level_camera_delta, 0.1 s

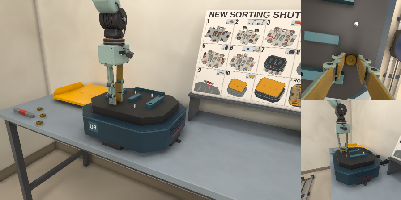R -149 322 895, 0 100 1, -46 0 -89, 36. Base. Camera 510, 1 34 94, 100 -3 0

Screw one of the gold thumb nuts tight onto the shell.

R500500500500470500477 B500500500
